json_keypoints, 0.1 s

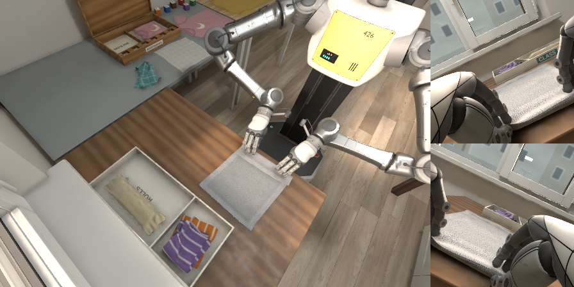R 574 -70 21, 42 23 -88, 90 0 43, 11, tips 16 38 134, 25 64 135, 6 67 135, -11 63 131. L 573 59 21, 43 -22 -87, -90 0 -45, 2, tips 18 -46 130, 24 -63 133, 6 -66 134, -11 -64 131. Base. Camera 1078 76 774, -46 -32 -83, -64 77 6
{"right": {"points": [523.5, -97.3, 126.8, 559.9, -70.0, 14.6, 588.3, -70.0, 28.2], "thumb": [16.5, 37.6, 133.7], "index": [24.6, 63.8, 135.0], "middle": [6.0, 66.8, 135.1], "ring": [-11.4, 62.7, 131.5]}, "left": {"points": [521.0, 85.2, 126.3, 563.1, 58.5, 16.5, 583.0, 58.5, 26.4], "thumb": [18.1, -45.8, 130.3], "index": [24.1, -62.9, 133.5], "middle": [6.2, -65.7, 133.6], "ring": [-11.4, -64.3, 131.3]}, "base": [0.0, 0.0, 0.000]}

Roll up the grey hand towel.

{"right": {"points": [520.7, -97.1, 126.1, 564.5, -69.6, 17.3, 582.4, -69.6, 26.3], "thumb": [17.5, 52.4, 128.6], "index": [23.6, 55.0, 132.3], "middle": [6.0, 62.9, 134.0], "ring": [-11.4, 60.8, 131.4]}, "left": {"points": [517.7, 84.8, 125.7, 563.7, 57.8, 17.7, 581.4, 57.9, 27.1], "thumb": [17.1, -50.3, 129.3], "index": [23.9, -58.5, 132.3], "middle": [6.2, -64.5, 133.4], "ring": [-11.4, -62.6, 131.3]}, "base": [0.0, 0.2, 0.000]}
